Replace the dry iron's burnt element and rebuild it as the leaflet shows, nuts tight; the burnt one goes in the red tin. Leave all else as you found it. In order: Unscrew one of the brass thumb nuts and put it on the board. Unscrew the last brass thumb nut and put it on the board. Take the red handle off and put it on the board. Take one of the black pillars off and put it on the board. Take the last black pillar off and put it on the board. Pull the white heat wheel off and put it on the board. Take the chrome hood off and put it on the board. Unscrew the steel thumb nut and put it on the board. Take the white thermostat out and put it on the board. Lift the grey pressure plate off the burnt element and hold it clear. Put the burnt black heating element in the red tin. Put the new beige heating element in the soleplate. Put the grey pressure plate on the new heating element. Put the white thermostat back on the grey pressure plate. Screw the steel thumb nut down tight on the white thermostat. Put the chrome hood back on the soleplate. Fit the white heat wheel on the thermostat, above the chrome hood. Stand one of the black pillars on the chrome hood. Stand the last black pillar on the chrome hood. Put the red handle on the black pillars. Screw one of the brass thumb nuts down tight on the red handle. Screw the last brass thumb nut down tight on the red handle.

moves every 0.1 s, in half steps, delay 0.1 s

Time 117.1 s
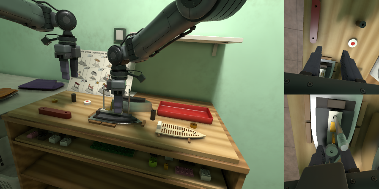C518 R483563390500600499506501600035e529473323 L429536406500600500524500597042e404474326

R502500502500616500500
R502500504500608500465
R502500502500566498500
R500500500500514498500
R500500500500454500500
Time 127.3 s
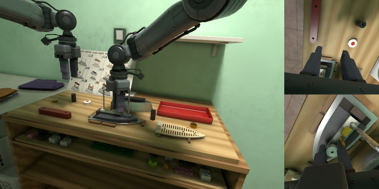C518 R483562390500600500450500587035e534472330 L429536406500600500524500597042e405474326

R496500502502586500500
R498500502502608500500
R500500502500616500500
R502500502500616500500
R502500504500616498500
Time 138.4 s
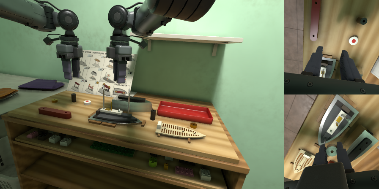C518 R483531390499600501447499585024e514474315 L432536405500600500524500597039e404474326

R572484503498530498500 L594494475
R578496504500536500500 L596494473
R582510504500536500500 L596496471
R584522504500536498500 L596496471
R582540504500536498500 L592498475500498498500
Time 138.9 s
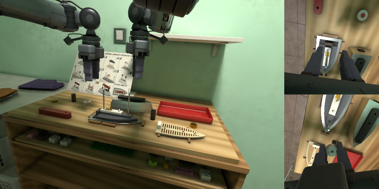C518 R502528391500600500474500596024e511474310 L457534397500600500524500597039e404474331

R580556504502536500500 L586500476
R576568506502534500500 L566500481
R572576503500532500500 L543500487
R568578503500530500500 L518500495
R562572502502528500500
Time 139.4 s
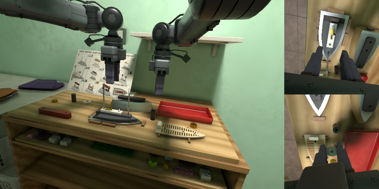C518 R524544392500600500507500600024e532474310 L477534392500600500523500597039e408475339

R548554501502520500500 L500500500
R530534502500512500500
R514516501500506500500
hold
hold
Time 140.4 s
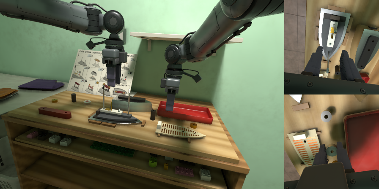C518 R535560392500600500524500597024e544472313 L478539391500600500524500597039e406475343

R500546502 L500588498
R500546500 L500584500500498500500
R502536500 L498572500
R502524500 L498558500
R500514500 L500540500
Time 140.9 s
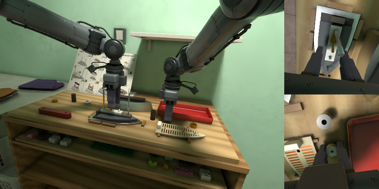C518 R535570392500600500523500597024e546472317 L478560391500600500522501597039e404474354

R498510500 L500522500
L500508500
hold
hold
R500502500500500500513 L500500500500500500461
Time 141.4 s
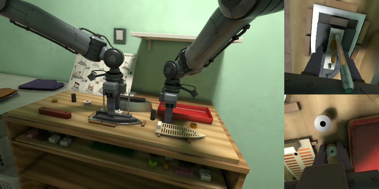C518 R535573392500600500524500597024e546471318 L478565391500600500522500597039e405473356

hold
hold
hold
hold
R500498500
hold
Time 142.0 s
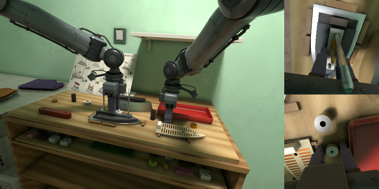C518 R535573392500600500524500597037e546471318 L478566391500600500522500597023e405473356

hold
R500492500 L500492500
R500478500 L500478500
R498456496 L500462500
R499430492 L500448500
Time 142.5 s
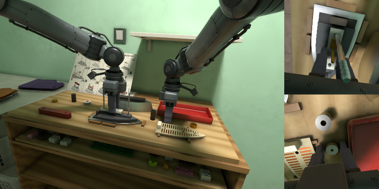C518 R535570392500600500523500597037e546472317 L478563391500600500522500598023e405473355

R497414482500500502505 L500442500
R496408470e450512446 L500442500
R495410462e426514448 L500442500
R495414462e405510459 L500442500
R496430466e402504475 L500442500
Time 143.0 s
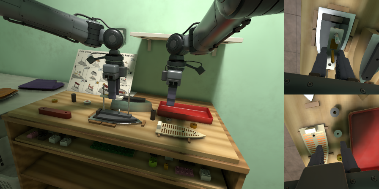C518 R534548386499600501523500597042e536474304 L478548391500600500522500597023e404475347

R498452476e423500488 L500440500
R499474486498500498500e452500497 L500444500
R500488494e480500501 L498446502
L477456506
L451468516
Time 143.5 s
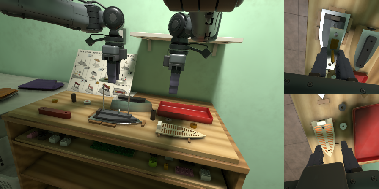C518 R533536380500600500523500597042e519474300 L477532391500600500522500598023e410475337

R498502500 L426484525
L412494530500502500500
L407506531
L409522532
L414540530
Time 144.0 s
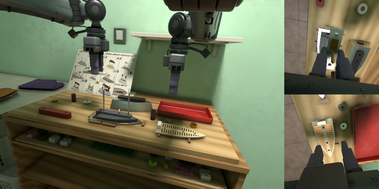C518 R533536380500600500524500597042e519474300 L457528398501600499523501597023e410474327

L420554526
L426564525
L432570525
L436572523502502500500
L438572520
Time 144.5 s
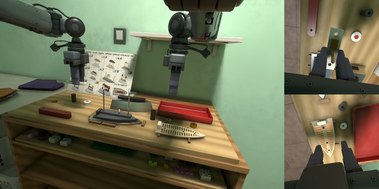C518 R533536380500600500524500597042e519474300 L436543406500600499523501597023e397474331

L447560516500500500500
L465540511
L483522507
L494508504
hold
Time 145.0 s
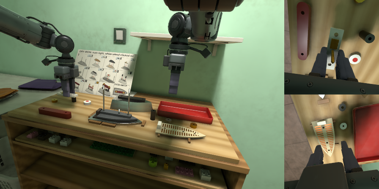C518 R533536380500600500524500597042e519474300 L424557410500600500524500597023e385473339

hold
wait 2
L500518498
L500538498
L500558500
L500566502
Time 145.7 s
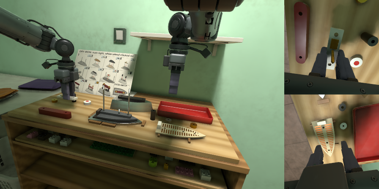C518 R533536380500600500524500597042e519474300 L424562409500600499524501597023e384472341

L500550502
L500528500502500500512
hold
L498502500
hold
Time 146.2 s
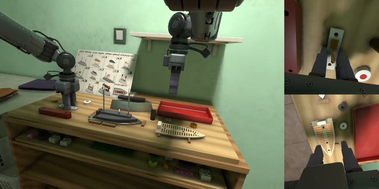C518 R533536380500600500524500597042e519474300 L424573410500600500524500597023e383472346

L500500500
hold
L500498500
L500486500
L500468500
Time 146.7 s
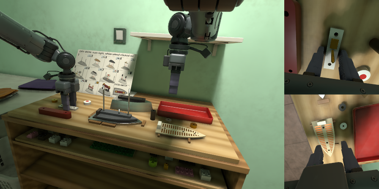C518 R533536380500600500524500597042e519474300 L424572410500600500524500597035e383472346

L502442500
L504422498
L514418495
L531424488498500500504
L553434482
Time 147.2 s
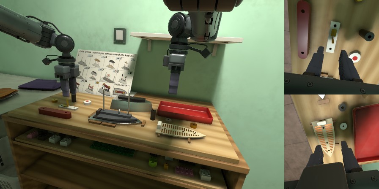C518 R533536380500600500524500597042e519474300 L426554409500600500524500597035e384472339

L572442477
L580450474
L584454472
L584456472
L586462472500498500500
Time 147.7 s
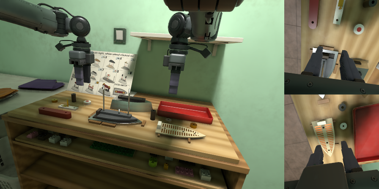C518 R533536380500600500524500597042e519474300 L446539402500600500524500597039e399474332

L588472470
L591482468
L590492470
L584498472
L564500479
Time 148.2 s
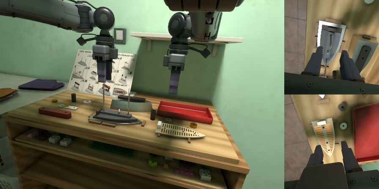C518 R533536380500600500524500597042e519474300 L471534394500600500523500597039e406475335

L539500487
L517500493
L506500498
hold
hold
L498518500
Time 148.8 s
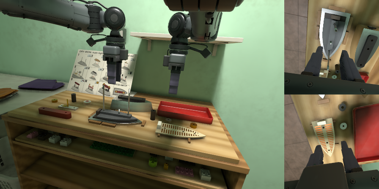C518 R533536380500600500524500597042e519474300 L478534391500600500523500597039e409475339

L498538500
L500566502
L502588500
L498592500
L498586500
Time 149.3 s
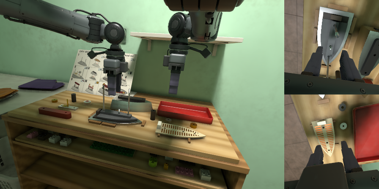C518 R533536380500600500524500597042e519474300 L478547391500600500523500597039e405474348

L500576500
L500564500
L498544500
L500524500
L500510500
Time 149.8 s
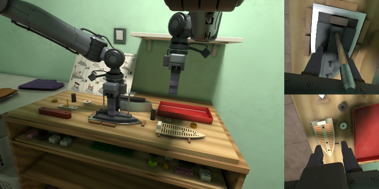C518 R533536380500600500524500597042e519474300 L478567391500600500523500597039e406473357

hold
hold
L500500500500500500461
hold
hold
hold
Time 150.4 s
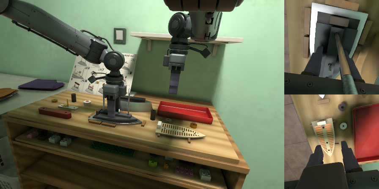C518 R533536380500600500524500597042e519474300 L478568391500600500523500597035e406473357

hold
hold
L500498500
L500484500
L500466500
L502450500
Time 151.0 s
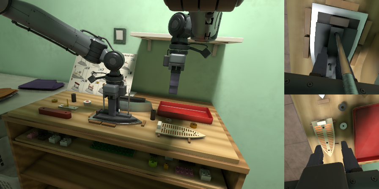C518 R533536380500600500524500597042e519474300 L478567391500600500523500597021e406473357

L502438500
L502434500
L500436500
L500438502
L500438502
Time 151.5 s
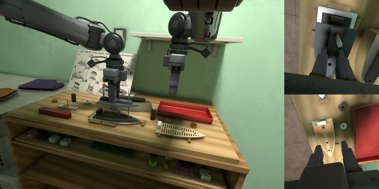C518 R533536380500600500524500597042e519474300 L478551391500600500523500597022e404474350

L502438500
L502438500
L502438500
R498500502500500500540 L500440502
R484498503500500500540 L486450505
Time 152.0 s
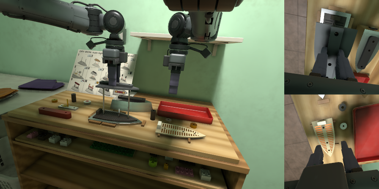C518 R533536380500600500524500597042e519474300 L478534391500600500523500597021e409475339

R465496508500500500540 L465460511
R435496513500500500540 L434476519
R410494518500500500540 L414488526
R398494519500500500534 L401494531
R396494521 L400498531
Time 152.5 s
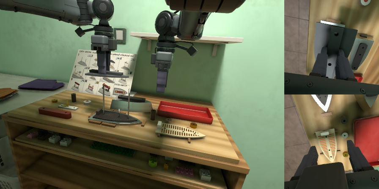C518 R520535383500600500524500597073e519474301 L465526395500600500523500597021e412474328

R398496521 L401500531
R396496521 L403502531
R398498521 L403510531
R404500519 L405518531
R427500515 L408526529
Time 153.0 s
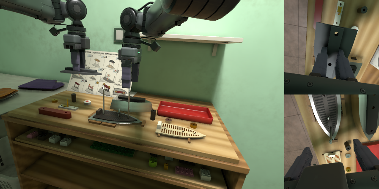C518 R491534389501600500524500597093e520475309 L437527404500600500523500597021e412473323

R453500509 L416530526
R478500504 L438526520
L461516513
L483506507
hold
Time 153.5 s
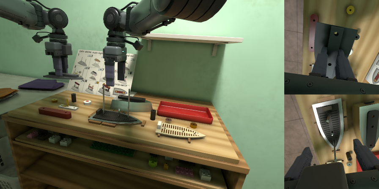C518 R480534391500600500524500597093e519474315 L417535410500600500523500597021e408474326

hold
hold
hold
R500518500500498502500
R498542500
R498572500
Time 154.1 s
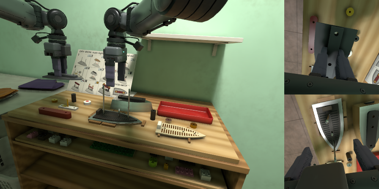C518 R480535391500600500523500597093e519474315 L417535410500600500523500597021e408474326

R500594500
R502598500
R502590500
R500580500
R500570500
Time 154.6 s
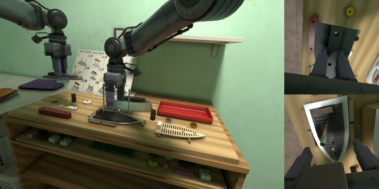C518 R480559391500600499523501597093e530473326 L417535410500600500523500597021e408474326

R500548500502500500500
R500526502
R500510500
hold
R500500500
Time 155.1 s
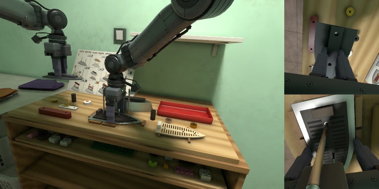C518 R480571391500600500523500597093e529471331 L417535410500600500523500597021e408474326

R500500500500500500460
R500500502500500500460
R500500502500500500460
hold
R500500500500500500460
R500500500500500500460
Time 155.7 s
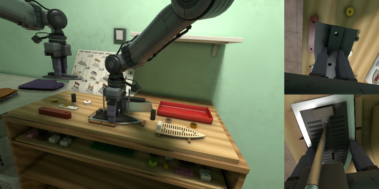C518 R480571391500600500523500597075e529471331 L417535410500600500523500597021e408474326

R500496500500500500490
R498484500500500500490
R498470500500500500490
R500456500
R500444500
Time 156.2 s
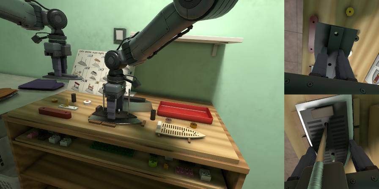C518 R480566391500600500523500597075e530472330 L417535410500600500523500597021e408474326

R500440502
R500442502
R498440500
R498440500
R500442500
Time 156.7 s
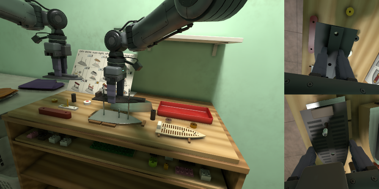C518 R480549391500600500523500597075e529473323 L417535410500600500523500597021e408474326

R500442502
R498440502
R500442502
R508448503
R522456508
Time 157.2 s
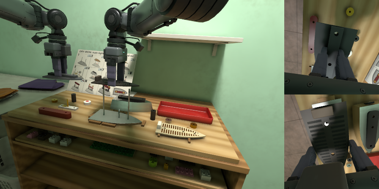C518 R480533391500600500523500597075e519474315 L417535410500600500523500597021e408474326

R551470516
R578484526
R592494531
R596500531
R596508531
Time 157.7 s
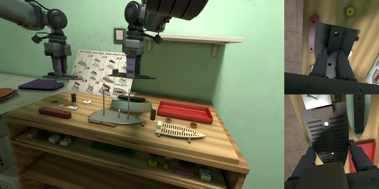C518 R499527397499600500523500597075e513474313 L417535410500600500523500597021e408474326

R596516531
R594526531
R592534529
R590540529500502500500
R586542528
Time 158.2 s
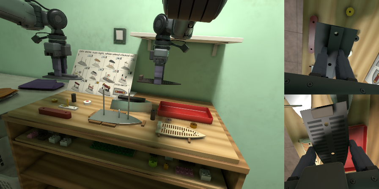C518 R525534404500600500523500597075e522474320 L417535410500600500523500597021e408474326

R586544528
R586546528
R584544528
R578540526
R559530518
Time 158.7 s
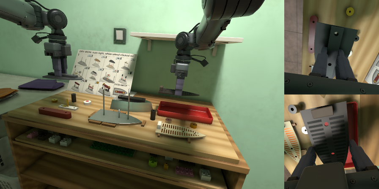C518 R549547412500600499523501597075e541470330 L417535410500600500523500597021e408474326

R537518511
R516510505
hold
hold
hold
R500512500
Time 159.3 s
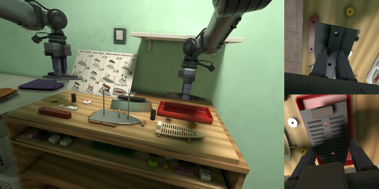C518 R556551414500600500524500597075e548467334 L417535410500600500523500597021e408474326

R500530500
R498556500502500502500
R498574502
R500572500
R500558502
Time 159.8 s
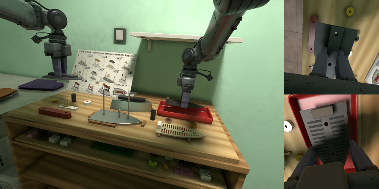C518 R556563414499600500523500597075e550465338 L417535410500600500523500597021e408474326

R500538500
R500520500500500500510
R502508500500500500508
hold
hold
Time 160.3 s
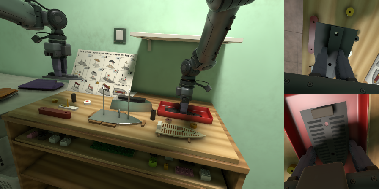C518 R556572414499600501523500597085e548463344 L417535410500600500523500597021e408474326

R500496500
R498484500
R498468500
R498446498
R496430494
